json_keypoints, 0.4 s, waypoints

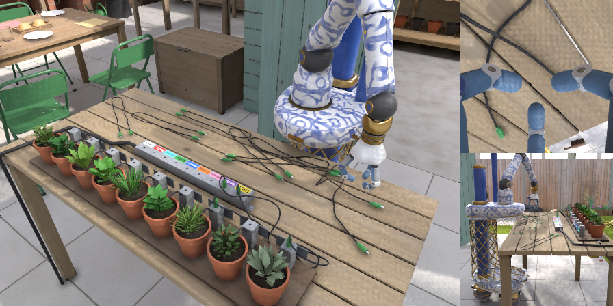R 306 294 75, 1 0 -100, -35 94 0, 32, tips 0 -24 132, 21 12 133, -21 12 133. Base. Camera 1145 458 736, -64 -49 -58, -60 80 -1
{"arm": {"points": [305.4, 294.2, 194.6, 315.2, 269.9, 74.6, 296.9, 318.9, 74.6], "thumb": [0.0, -23.9, 132.5], "index": [21.1, 12.4, 132.7], "middle": [-20.9, 12.0, 132.7]}, "base": [0.0, 0.0, 0.000]}

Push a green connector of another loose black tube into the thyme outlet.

{"arm": {"points": [289.2, 296.9, 155.4, 303.2, 274.5, 35.4, 276.3, 320.0, 35.4], "thumb": [0.0, -24.1, 132.2], "index": [21.5, 12.6, 133.0], "middle": [-20.6, 11.5, 132.4]}}
